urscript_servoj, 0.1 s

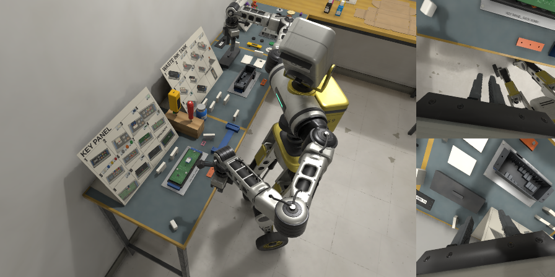R joints 93 121 -89 89 -91 94 -42, 146 -656 1018, 0 0 -100, -18 98 0, 56. L joints 97 55 -105 123 88 -80 32, 360 200 972, -1 0 -100, -59 -81 0, 15. Torso joints 461. Base. Camera 519 721 1960, -12 -61 -78, -99 16 2
servoj([1.6145, 2.1147, -1.5450, 1.5576, -1.5935, 1.6381, -0.7366]) # right
rq_move(126) # right
servoj([1.6892, 0.9588, -1.8346, 2.1505, 1.5417, -1.3971, 0.5597]) # left
rq_move(220) # left
set_torso([0.461])
set_base([0.000, 0.000, 0.0000])

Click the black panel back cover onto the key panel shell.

servoj([1.6295, 2.0840, -1.5870, 1.3903, -1.6066, 1.6021, -0.5670]) # right
servoj([1.6926, 0.9593, -1.8324, 2.1511, 1.5459, -1.4005, 0.5592]) # left
set_torso([0.460])
set_base([0.000, 0.000, -0.0003])
